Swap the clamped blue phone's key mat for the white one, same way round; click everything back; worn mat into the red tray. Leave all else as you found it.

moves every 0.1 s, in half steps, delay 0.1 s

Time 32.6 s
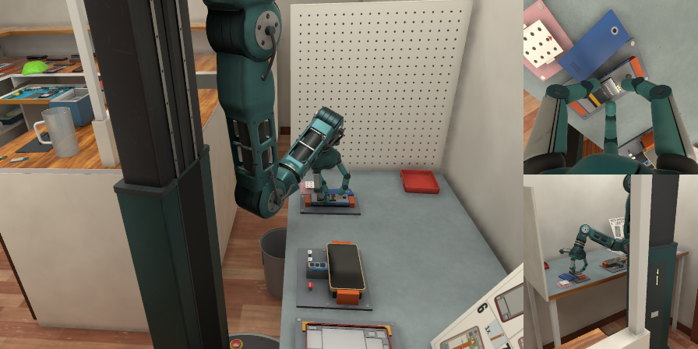C528 R545644500524597498540488409038t500472653i524514653m477514653e495608440

hold
Rt500506500i495497500m506497500
Rt500511500i490494500m510494500
Rt500512500i489494500m511494500
Rt500502499i496498498m505497498
Rt500510493i488493491m516491489
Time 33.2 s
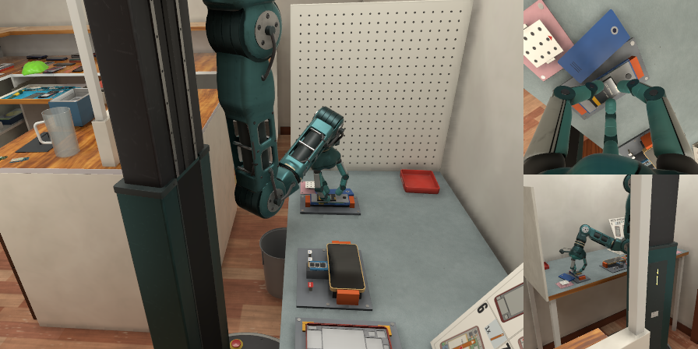C528 R545644500524597498540488409025t500479654i516509653m480511655e495608440

Rt500520488i480488484m527484481
Rt500524486i477487482m532482477
Ri486492489
Ri496498498
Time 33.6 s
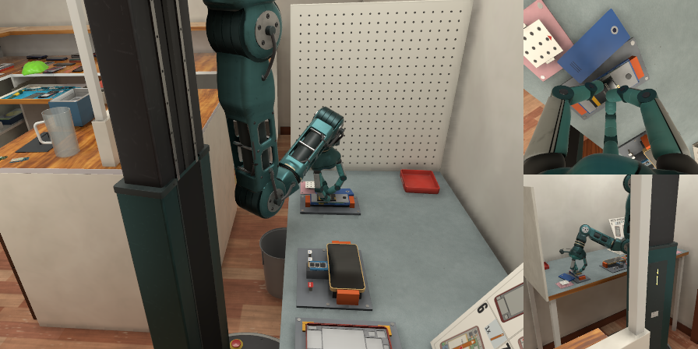C528 R545644500524597498540488409017t500478652i494497637m480511653e495608440

Ri502501504
R500498500
R500494500
R500494500i500500499
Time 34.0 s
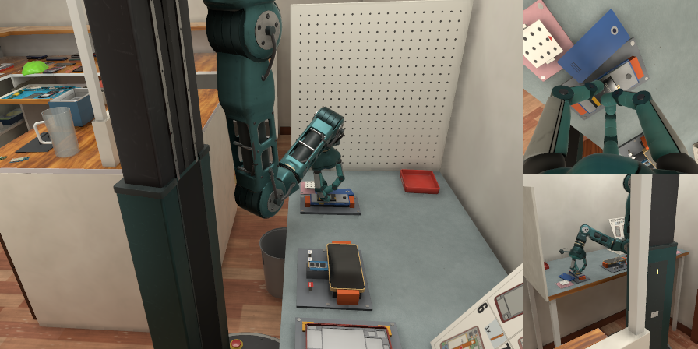C528 R545643500524597498540488409017t500478652i494497639m480511653e496608440

R500494500
R500496500
R500496500
R500494500
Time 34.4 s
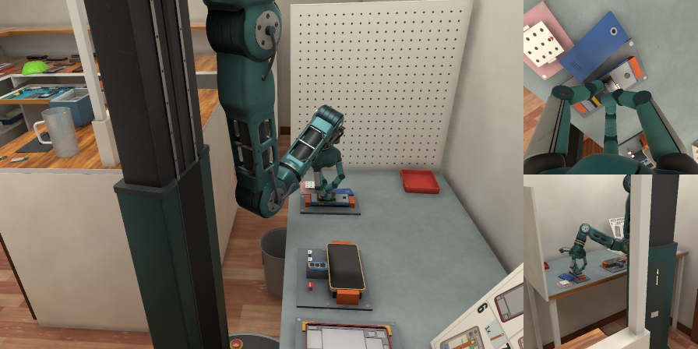C528 R545642500524597498540488409018t500478652i494496637m480511653e496608440

R500492500
R500490500
R500486500
R500488500
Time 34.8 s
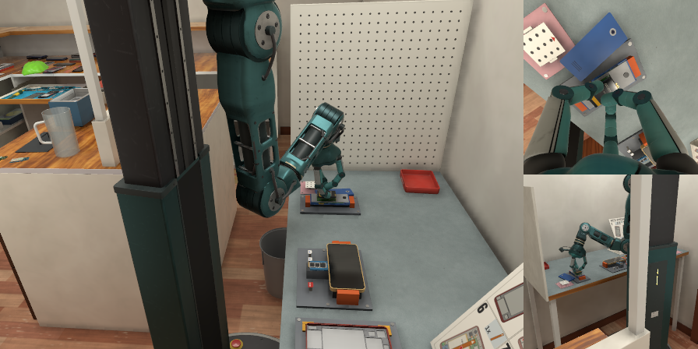C528 R545640500524597498540488409018t500478652i494496637m480511653e496608441

R500494500
hold
hold
R507500488500502500500t500522488i502501502m530483479
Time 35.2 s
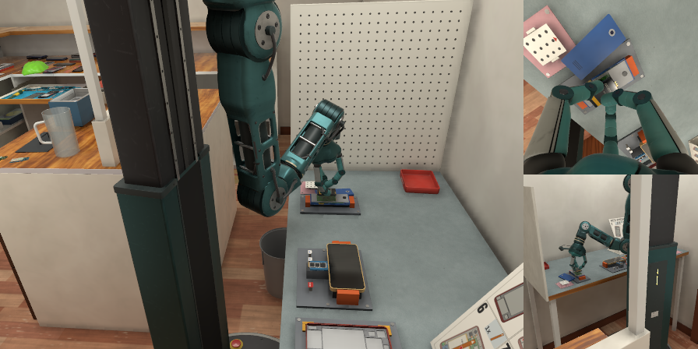C528 R545639500524597498540488409018t500478652i494496637m480511653e497608441

R518500471500506500500t500520490i505503504m527485483
R530500447500508500500t500517491i507504505m524486485
R543500425500510500500t500516492i506504504m522487486
R551500413500510500500t500515493i505503504m521488488
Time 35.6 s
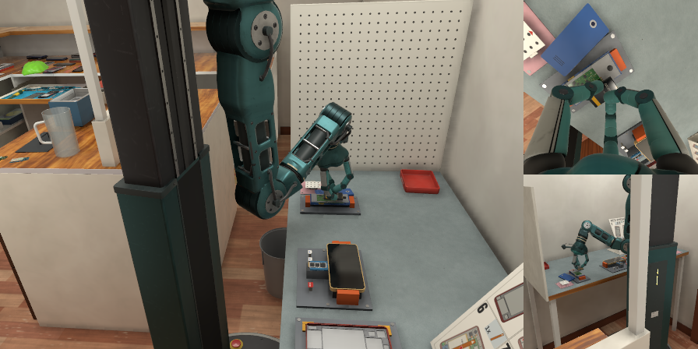C528 R550639492524597497536488407014t500478652i499499641m480511653e496608439

R554500410500510500500t500514494m520489489
R556500410498512500500i502501502m519489489
R556502410498512499500t500513494i502501501
R553510413498510499500m518490490
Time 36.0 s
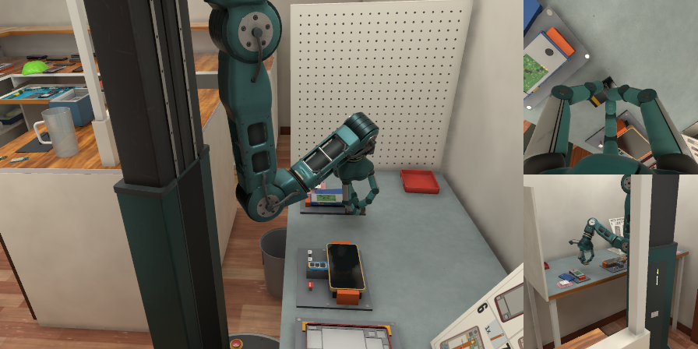C528 R561639472523597495528489405015t500478652i502501644m481511653e496608438

R548522420498510500500
R534538444498510500500
R518546471498506499500
R508536490t500513494
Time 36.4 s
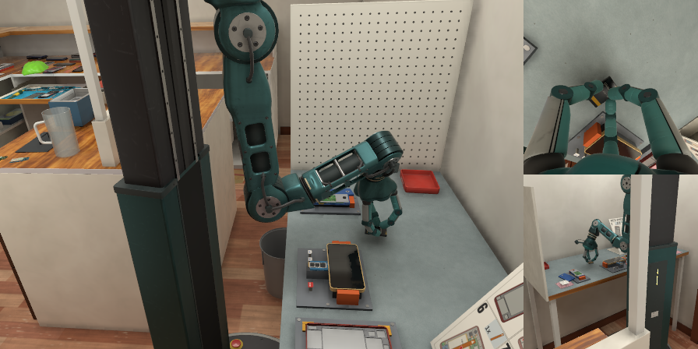C528 R570646457523597494521489403016t500478652i504502645m481511653e498608437

R501522498
R500512500
R500508500i501501500m516490491
R500504500t500509496i505503503m512493494
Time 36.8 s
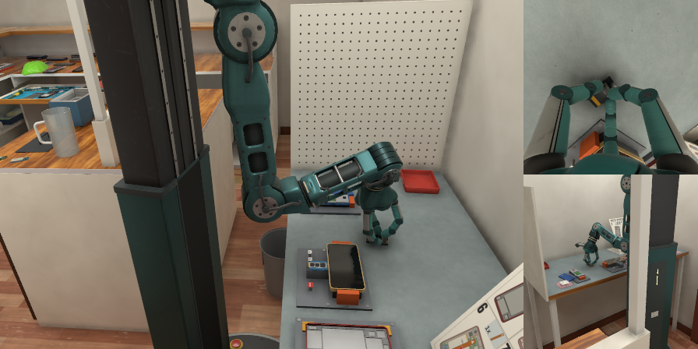C528 R571650456523597493521488403016t500478652i504502645m481511653e497608437

Rt500501499i513508506m503498498
Rt500496500i518510507m496502500
Rt500495500i515509505m495503500
Rm494503500
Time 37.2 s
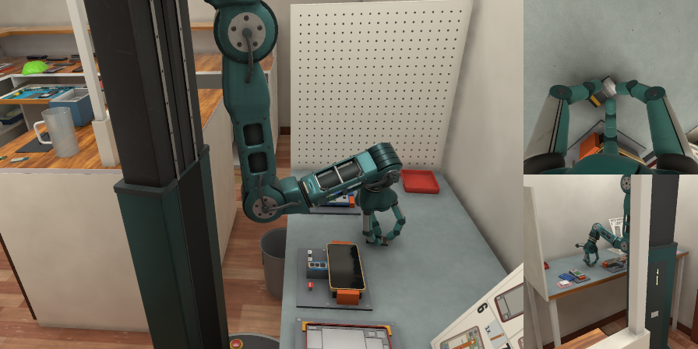C528 R571651456523597493521488403028t500476652i518510651m480511652e497608437

Rm497502500
hold
hold
hold
R500492500
